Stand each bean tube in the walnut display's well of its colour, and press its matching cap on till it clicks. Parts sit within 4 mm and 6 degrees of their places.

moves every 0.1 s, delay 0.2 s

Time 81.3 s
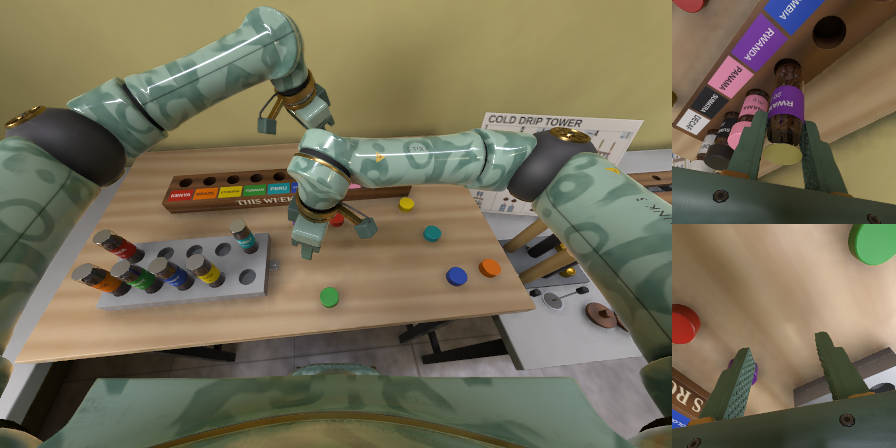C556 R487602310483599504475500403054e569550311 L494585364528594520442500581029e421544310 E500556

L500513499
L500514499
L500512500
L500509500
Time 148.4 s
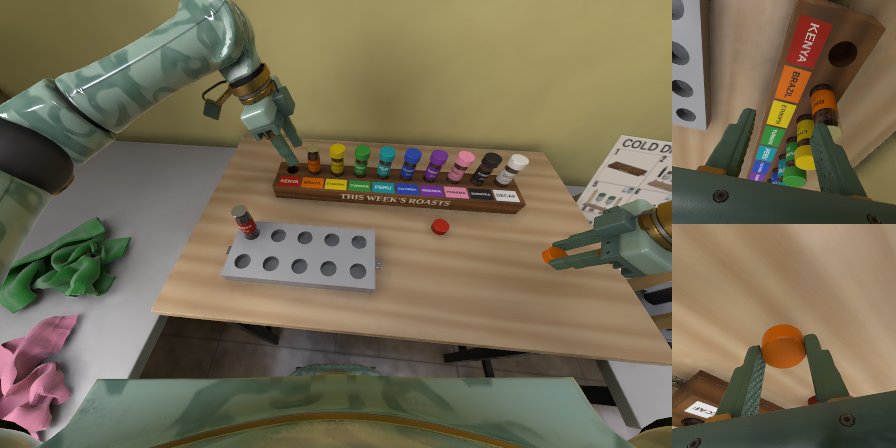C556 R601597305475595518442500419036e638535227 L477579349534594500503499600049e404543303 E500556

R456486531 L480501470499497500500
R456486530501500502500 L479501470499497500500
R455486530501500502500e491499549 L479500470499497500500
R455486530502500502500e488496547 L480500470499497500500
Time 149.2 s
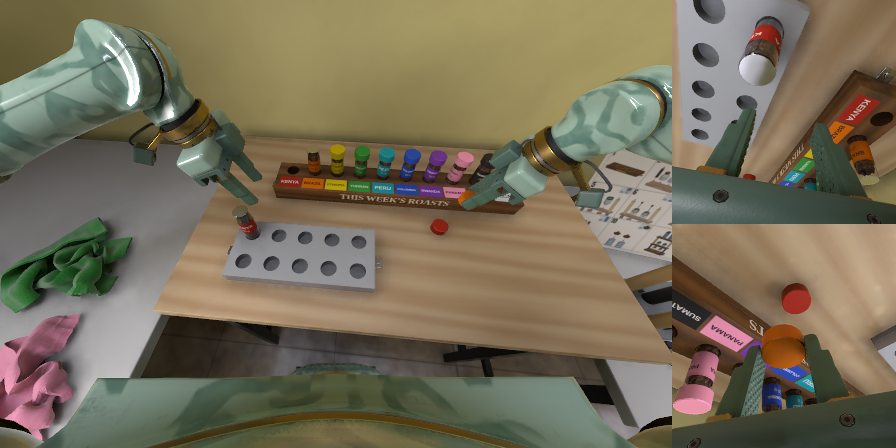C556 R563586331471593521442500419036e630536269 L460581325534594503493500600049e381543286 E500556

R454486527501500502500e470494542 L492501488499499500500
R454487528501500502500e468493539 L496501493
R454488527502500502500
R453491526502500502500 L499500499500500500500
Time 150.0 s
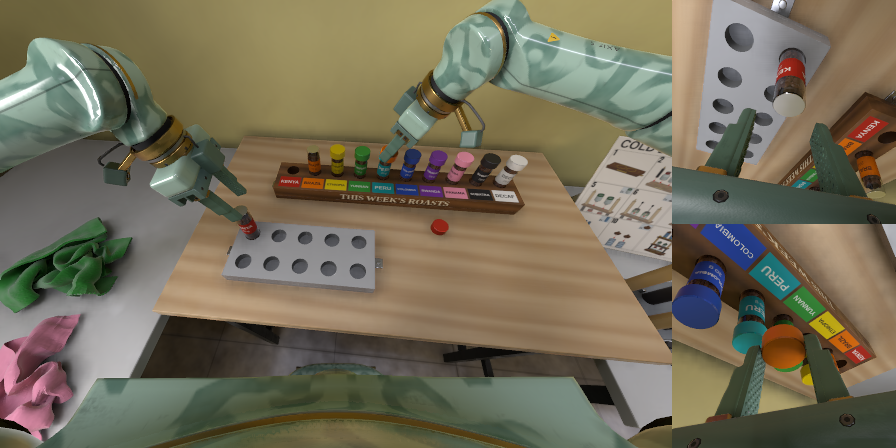C556 R522577354466591523442500418036e601533301 L456581319534594503491500600049e377543280 E500556

R449499519
R449500515502500502500
R450501511502500502500
R460505505
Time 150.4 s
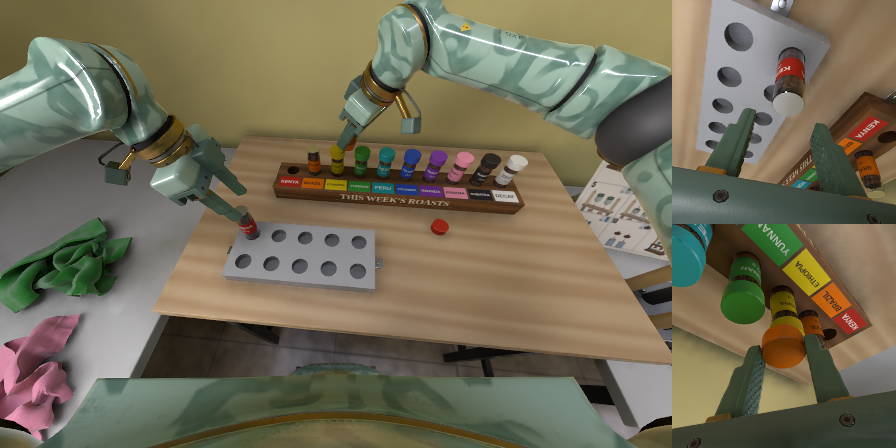C556 R500577362464590525442500418036e581534310 L456581319534594503491500600049e377543280 E500556

R473507501501500501500
R487505500501500501500
hold
hold
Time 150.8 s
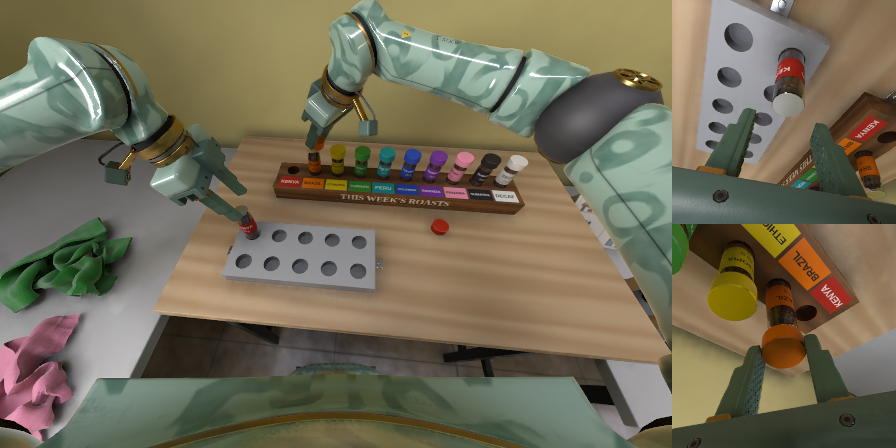C556 R487579364463589526442500418036e570536312 L456581319534594503491500600049e377543280 E500556

R501500499
R500501499 L500501499
R500506501 L499511500
R499511503 L498521500
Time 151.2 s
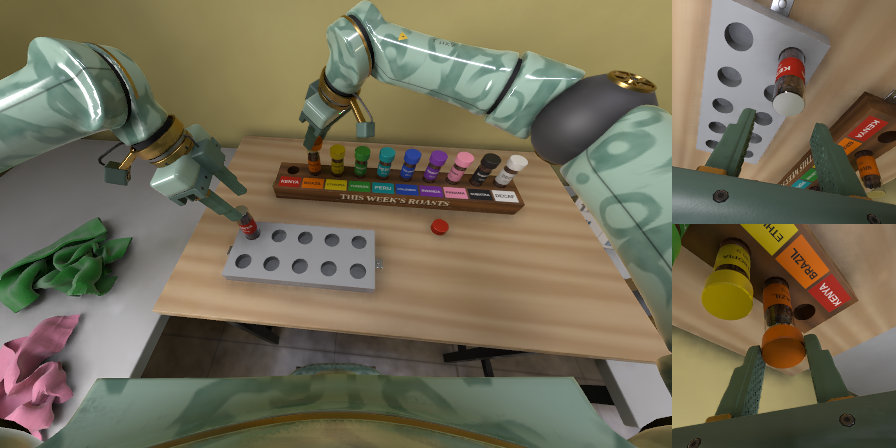C556 R487579364463589526442500418036e570536312 L456582319534594503491500600049e377543280 E500556

R497509504 L498525500
R495504504500500499500 L500524500
R497502502497500495500 L500518500
R499503501494500491500 L500512500500500500471
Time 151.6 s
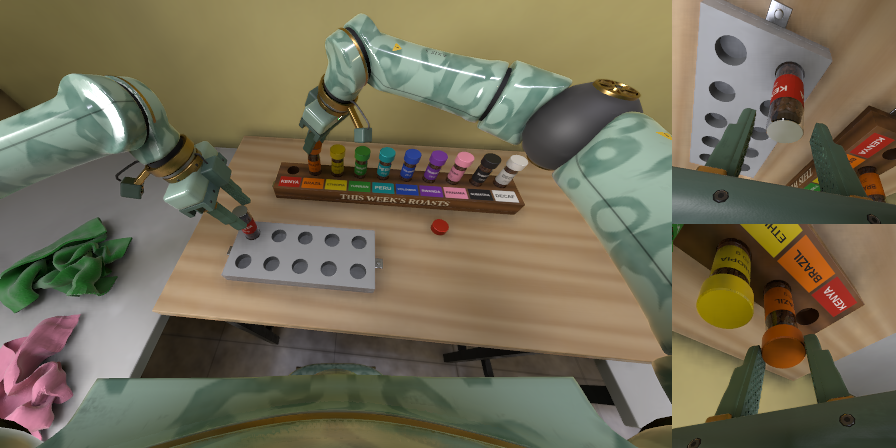C556 R486583365464589526442500418036e567538312 L456591319534594503491500600049e376548279 E500556

R500506500492500489500 L500506499
R500508499493500489500 L500501499
R500505499496500493500 L500498499
L500494499
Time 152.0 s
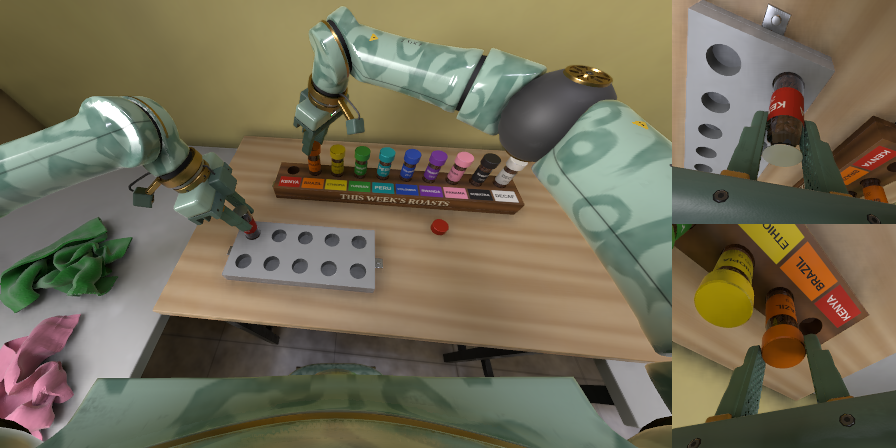C556 R486586366477596516443500418036e556534312 L456594319534594503491500600029e376549278 E500556

R501501499 L501490500
L500487500
L500485499
L500484499
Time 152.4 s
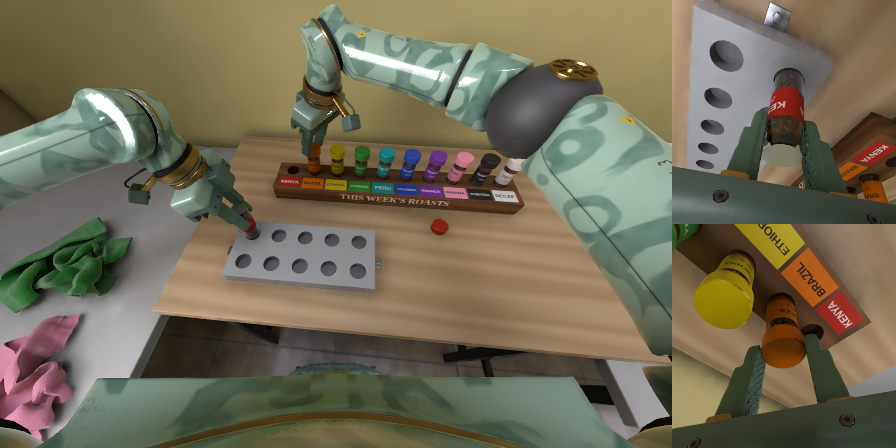C556 R486586365479596515443500418036e554533312 L456591319534594503491500600029e376547279 E500556

L501490500
L500496500
hold
hold
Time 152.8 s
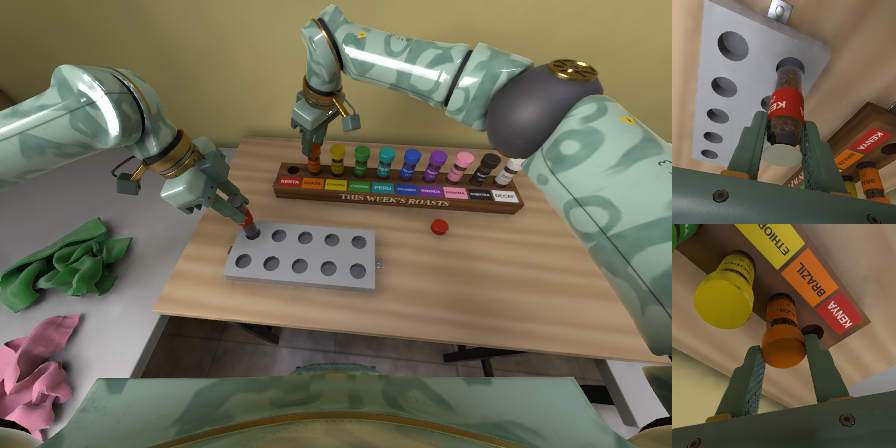C556 R486586366479596515443500418036e554533312 L456587319534594503491500600029e376545279 E500556

R501501499500500500513
hold
hold
R500499500
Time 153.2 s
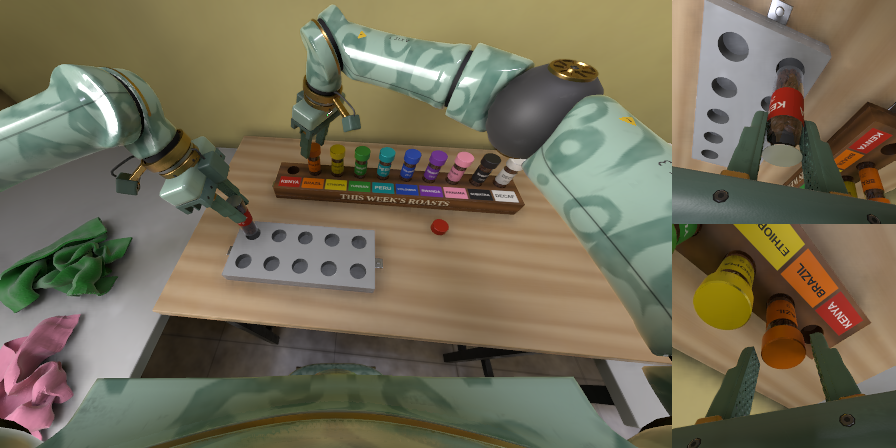C556 R486586365479597515443500418049e555533312 L456587319534594503491500600029e376545279 E500556

R500498500
R498490501
R496484502
R497487501
hold
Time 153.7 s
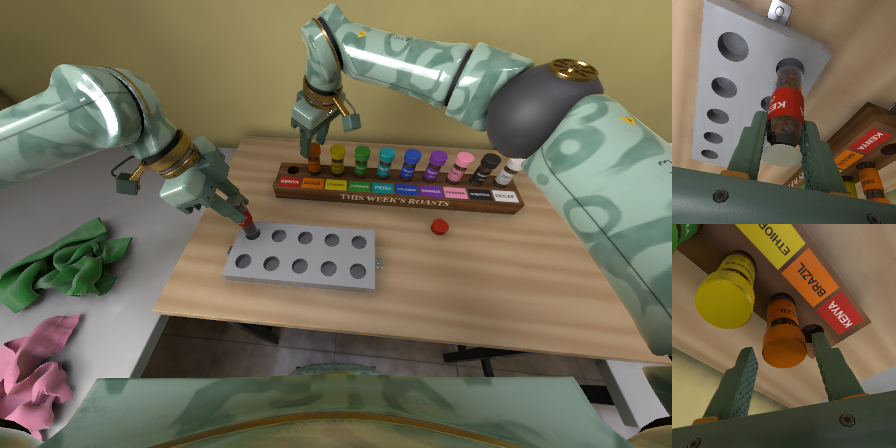C556 R485583366479597515442500418049e553531312 L456587319534594503491500600029e376545279 E500556

R500499499
R500499499500500500464
hold
hold
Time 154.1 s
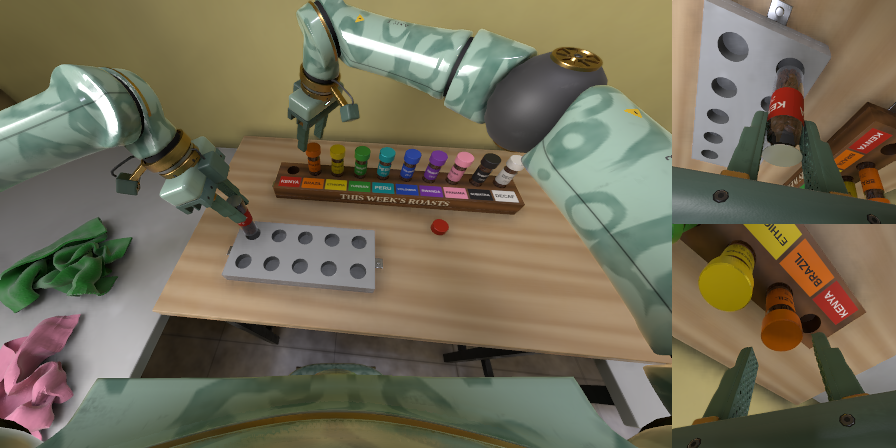C556 R485581366479597515443500418049e553531312 L456587319534594503491500600029e376545279 E500556

hold
R500500500
R500503500
R500507499
